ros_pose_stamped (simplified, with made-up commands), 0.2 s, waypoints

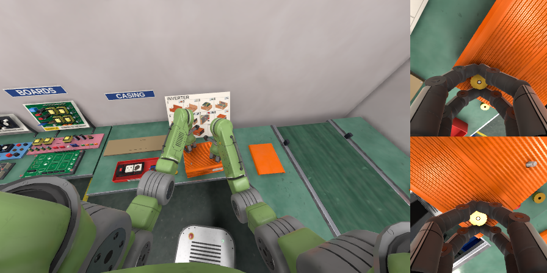R 500 -12 923, 0 0 -100, 89 -46 0, 0, tips 19 -7 147, 18 3 145, -18 6 147, -18 -4 146. L 542 160 922, 0 0 -100, -61 -79 0, 0, tips 19 4 146, 18 -7 146, -18 -4 145, -18 7 147. Base. Head 7 52. Camera 109 10 1605, 61 7 -79, 12 -99 0
right_pose: {position: {x: 0.4999, y: -0.0125, z: 0.9227}, orientation: {x: 0.854, y: 0.520, z: 0.000, w: 0.001}}
right_gripper: {position: 0.0000}
right_thumb: {thumb_x: 0.0186, thumb_y: -0.0069, thumb_z: 0.1471}
right_index: {index_x: 0.0184, index_y: 0.0032, index_z: 0.1454}
right_middle: {middle_x: -0.0184, middle_y: 0.0060, middle_z: 0.1471}
right_ring: {ring_x: -0.0184, ring_y: -0.0043, ring_z: 0.1458}
left_pose: {position: {x: 0.5421, y: 0.1600, z: 0.9221}, orientation: {x: -0.947, y: 0.320, z: 0.002, w: 0.001}}
left_gripper: {position: 0.0000}
left_thumb: {thumb_x: 0.0189, thumb_y: 0.0041, thumb_z: 0.1460}
left_index: {index_x: 0.0184, index_y: -0.0067, index_z: 0.1465}
left_middle: {middle_x: -0.0184, middle_y: -0.0036, middle_z: 0.1451}
left_ring: {ring_x: -0.0184, ring_y: 0.0072, ring_z: 0.1467}
base: {forward: 0.0000, left: 0.0000, turn_left: 0.000}
head: {pan: 0.119, tilt: 0.902}

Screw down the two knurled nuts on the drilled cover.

right_pose: {position: {x: 0.4994, y: -0.0124, z: 0.9227}, orientation: {x: 0.854, y: 0.520, z: -0.001, w: 0.000}}
right_thumb: {thumb_x: 0.0188, thumb_y: 0.0032, thumb_z: 0.1411}
right_index: {index_x: 0.0184, index_y: -0.0083, index_z: 0.1383}
right_middle: {middle_x: -0.0184, middle_y: -0.0091, middle_z: 0.1380}
right_ring: {ring_x: -0.0184, ring_y: 0.0084, ring_z: 0.1387}
left_pose: {position: {x: 0.5418, y: 0.1599, z: 0.9223}, orientation: {x: -0.948, y: 0.319, z: 0.002, w: 0.001}}
left_thumb: {thumb_x: 0.0188, thumb_y: 0.0029, thumb_z: 0.1446}
left_index: {index_x: 0.0184, index_y: -0.0012, index_z: 0.1435}
left_middle: {middle_x: -0.0184, middle_y: -0.0015, middle_z: 0.1433}
left_ring: {ring_x: -0.0184, ring_y: 0.0017, ring_z: 0.1437}
